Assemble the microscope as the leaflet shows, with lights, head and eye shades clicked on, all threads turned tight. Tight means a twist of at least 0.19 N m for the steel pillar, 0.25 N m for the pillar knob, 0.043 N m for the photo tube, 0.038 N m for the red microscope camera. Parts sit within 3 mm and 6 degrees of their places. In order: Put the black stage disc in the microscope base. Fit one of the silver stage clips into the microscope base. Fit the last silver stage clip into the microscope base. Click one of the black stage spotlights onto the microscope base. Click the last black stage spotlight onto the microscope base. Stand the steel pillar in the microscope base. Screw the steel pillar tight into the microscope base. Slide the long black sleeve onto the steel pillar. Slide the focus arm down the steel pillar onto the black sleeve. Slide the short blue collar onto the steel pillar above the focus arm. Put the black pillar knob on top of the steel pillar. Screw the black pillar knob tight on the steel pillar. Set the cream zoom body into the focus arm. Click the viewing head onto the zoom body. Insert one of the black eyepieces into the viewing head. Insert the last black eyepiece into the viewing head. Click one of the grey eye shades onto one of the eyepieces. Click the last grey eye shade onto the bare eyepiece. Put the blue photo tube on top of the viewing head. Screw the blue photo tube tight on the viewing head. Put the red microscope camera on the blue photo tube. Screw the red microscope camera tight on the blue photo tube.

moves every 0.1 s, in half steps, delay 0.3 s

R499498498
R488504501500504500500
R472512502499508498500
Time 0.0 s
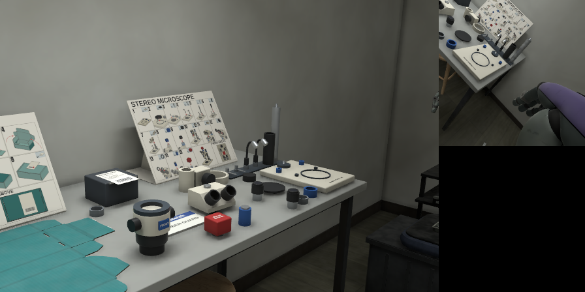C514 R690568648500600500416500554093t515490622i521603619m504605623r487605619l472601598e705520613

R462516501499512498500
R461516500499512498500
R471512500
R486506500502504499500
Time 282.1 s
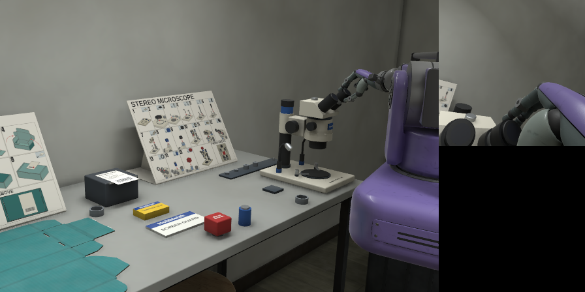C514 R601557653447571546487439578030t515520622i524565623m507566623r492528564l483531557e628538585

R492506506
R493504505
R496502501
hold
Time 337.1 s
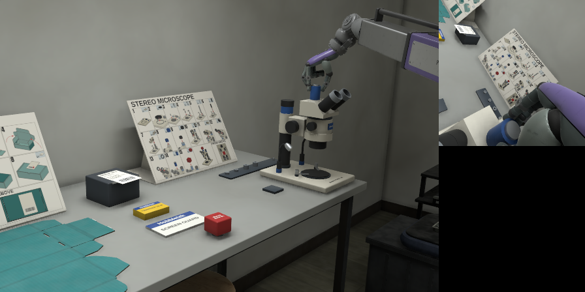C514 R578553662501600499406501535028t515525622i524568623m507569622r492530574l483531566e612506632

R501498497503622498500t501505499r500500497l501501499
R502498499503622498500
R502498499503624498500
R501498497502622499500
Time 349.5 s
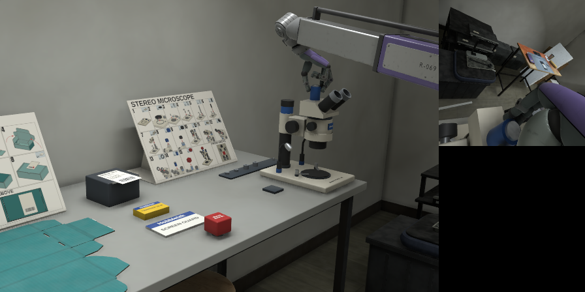C514 R579554662500600500599500510031t514523622i525569624m506570623r492529572l483531563e564507634

R503496498501378502500r499501503l500500504
R501498497502378503500r499501502
R501498497502376503500i500499500r500501502l500501502
R502498499502376503500
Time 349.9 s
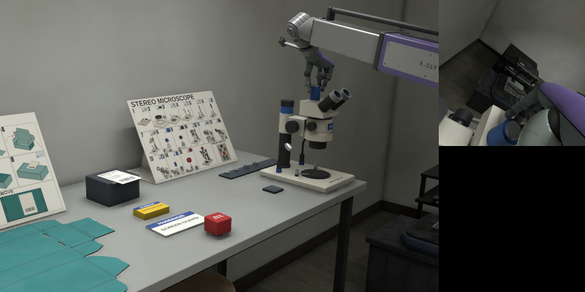C514 R579554662500600498572501569041t515519622i524576624m506575623r492530575l483531566e573507619

R503498501502376503500l500501502
R503498501502378503500
R503496501502378503500
R502496499499376503500
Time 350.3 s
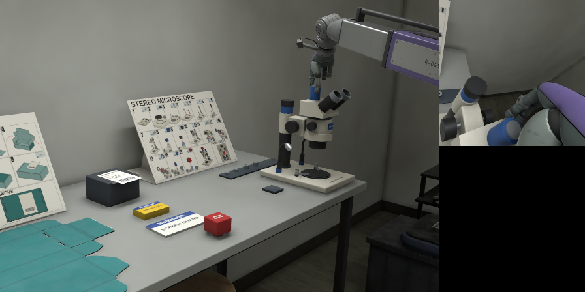C514 R578554662501600498496502600040t515519622i524575624m506575623r492531578l483531569e593507612

R500496500499380503500t500503500i500491500m500498500l500501501
R500498500498398504500t500506500i500488499m500495500
R501498502498424504500i500488499m500495500
R502498499498458501500t500506500i500495500m500495500
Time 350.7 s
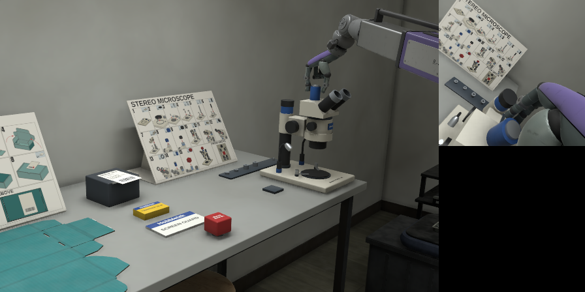C514 R579554662502600500423502564040t515519622i524575624m506575623r492531578l482532570e608507623

R503498498498484501500t500500499m500495500
Rm500495500
Rt501505499i499494499m500499499
Rt501509499i499493499m500498499r500499496l500499498
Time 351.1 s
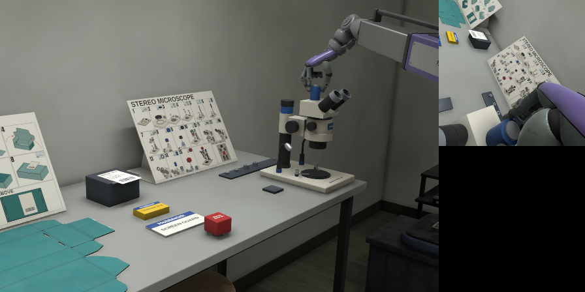C514 R578554662501600500401501514029t515524623i525567624m506569623r492531578l482532570e612507637

R503498498500514500500l501499496
R502498499500536500500t501507499m500497499r500499496
R502498499500566500500r500499496l501499497
R502500499500594500500r500499496l501500497
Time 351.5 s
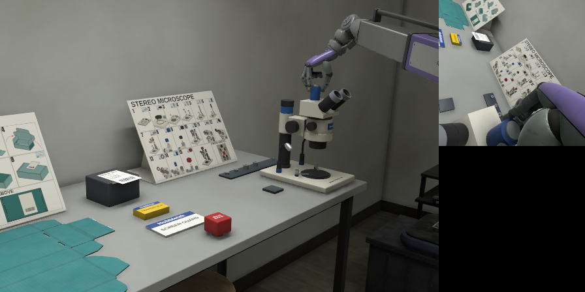C514 R578554662500600500401500513028t515525622i524567624m506568623r492531578l482532570e612507638

R503500498500614500500r500499496
R502498496502622499500
R501498497502624499500r500500497l501500499
R501500497502624499500
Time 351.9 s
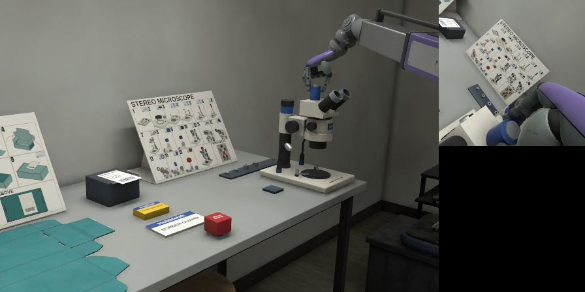C514 R578554662500600499414501551027t515525622i525567623m506568623r492530573l483531565e610507628

R501500497502624499500
R501498497502624499500
R501498497502624496500
R501500497501624497500
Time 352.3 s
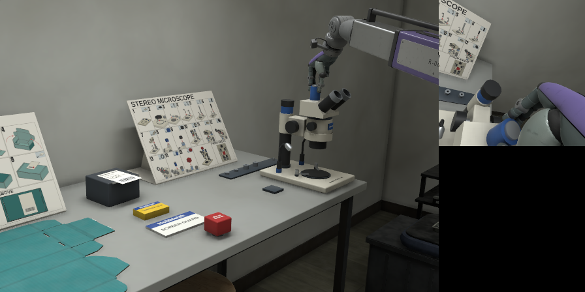C514 R579554662500600498480502598027t515525622i525567623m506568623r492530570l483531563e597507613

R499500498501624497500
R500498500501622497500
R499498498499610498500t500504499i499497499m500499499
R499498498499590498500t501500500i500501500m500501500r500500501l500500501
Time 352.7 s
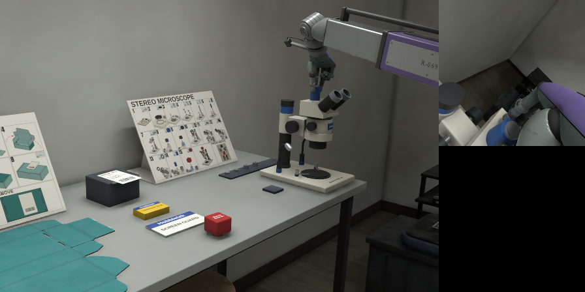C514 R579554662499600499560501580027t515525623i525567623m506568623r492530570l483531562e577507616

R502498499499558498500r500500501l500500501
R502498499499528498500t501499500r500500499l501500500
R502498499499498498500t500499500i500501500m500501500r500500499l500500499
R501498497499468498500t500498500
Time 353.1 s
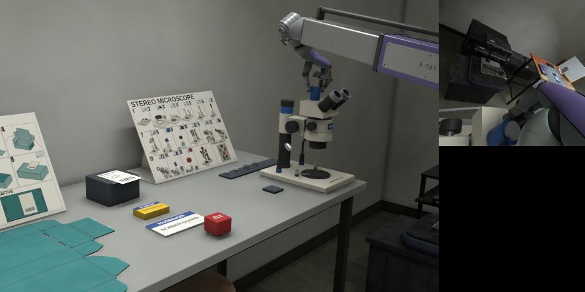C514 R579554662499600501598501517029t514524622i525568623m506569623r492530570l483531562e565507631

R501498497498436501500t500495500i500505500m500505500l500500501
R501498497498406501500i499508500m500506500r499501503l500500502
R503498498500384500500t500498500i499506500m500504500r499500504l500501504
R503498498503376501500i499502499m500501500r499500504l500501504
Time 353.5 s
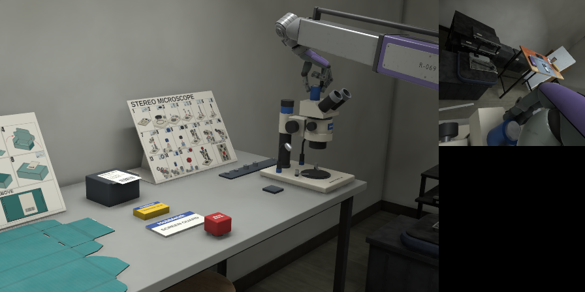C514 R579554662500600500599500515032t515523623i525569624m506570623r492529570l483531562e564507632

R503496498501378502500r500501503l500502504
R501496497501378502500r500501503l500501502
R502498499502378503500t500501499l500501502
R502498499502376503500l500500502
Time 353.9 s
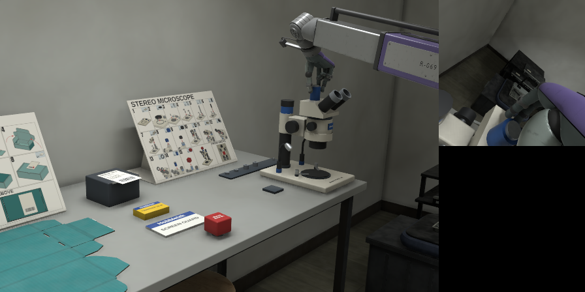C514 R579554662500600499564501577041t514519623i524576623m506576623r491530574l482531565e576507617

R502498499502376503500r500501501l500500503
R502496499501378504500l500500502
R503496501501378504500
R503496501499376503500l500500501
